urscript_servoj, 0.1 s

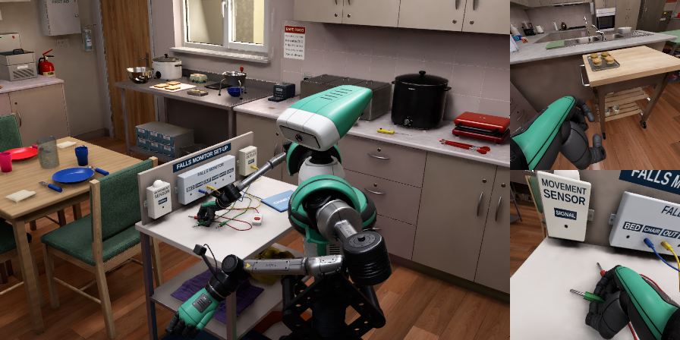R joints 30 81 -59 106 -160 43 -58, 478 -430 -4, 33 25 -91, 59 -80 0, 4, tips 18 32 106, 18 58 108, 6 44 74, -10 40 66, -22 39 59. L joints 68 109 -81 133 38 -50 120, 418 436 165, 44 -26 -86, -50 -86 0, 13, tips 17 -27 107, 17 -67 108, 7 -44 74, -10 -41 66, -21 -39 60. Torso joints 292. Base. Camera 192 1443 998, 3 -93 -37, -100 -3 1
servoj([0.5258, 1.4141, -1.0354, 1.8449, -2.7976, 0.7570, -1.0087]) # right
rq_move(245) # right
set_thumb([0.018, 0.032, 0.106]) # right
set_index([0.018, 0.058, 0.108]) # right
set_middle([0.006, 0.044, 0.074]) # right
set_ring([-0.010, 0.040, 0.066]) # right
set_little([-0.022, 0.039, 0.059]) # right
servoj([1.1921, 1.9045, -1.4203, 2.3144, 0.6584, -0.8676, 2.0890]) # left
rq_move(219) # left
set_thumb([0.017, -0.027, 0.107]) # left
set_index([0.017, -0.067, 0.108]) # left
set_middle([0.007, -0.044, 0.074]) # left
set_ring([-0.010, -0.041, 0.066]) # left
set_little([-0.021, -0.039, 0.060]) # left
set_torso([0.292])
set_base([0.000, 0.000, 0.0000])

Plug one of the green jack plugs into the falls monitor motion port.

servoj([0.5250, 1.4106, -1.0371, 1.8412, -2.7971, 0.7548, -1.0093]) # right
rq_move(255) # right
set_thumb([0.019, 0.048, 0.098]) # right
set_index([0.021, 0.044, 0.099]) # right
set_middle([0.006, 0.044, 0.071]) # right
set_ring([-0.010, 0.040, 0.063]) # right
set_little([-0.021, 0.040, 0.057]) # right
servoj([1.1923, 1.9036, -1.4194, 2.3145, 0.6591, -0.8691, 2.0886]) # left
rq_move(221) # left
set_index([0.018, -0.066, 0.108]) # left
set_ring([-0.010, -0.041, 0.065]) # left
